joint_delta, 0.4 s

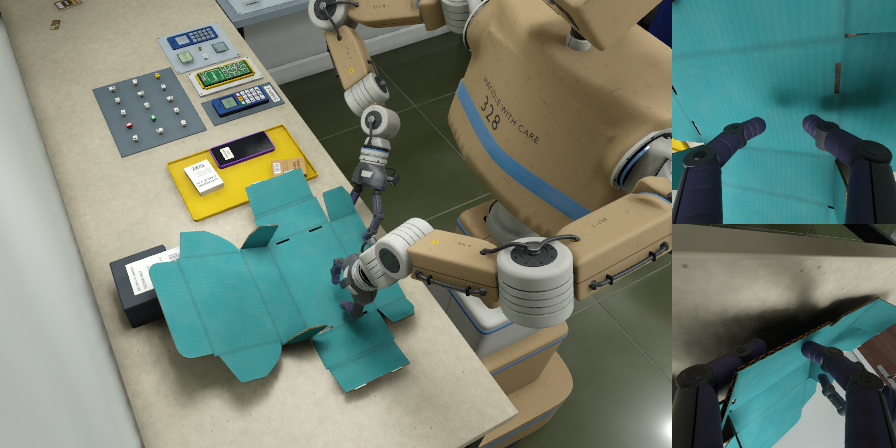R joints 69 51 -122 130 6 -41 19, 330 -122 33, 47 55 -69, -28 83 48, 31, tips 0 -24 146, 0 23 146. L joints 94 10 -115 84 -39 5 73, 442 11 58, 11 -43 -90, 9 90 -42, 33, tips 0 25 146, 0 -24 146. Torso joints 497. Base. Camera 747 568 1053, -29 -56 -78, -90 44 2

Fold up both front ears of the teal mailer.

R504511498500496512498499t500499500i500498500 L460487493481515466502501t500501500i500500500 B500500500
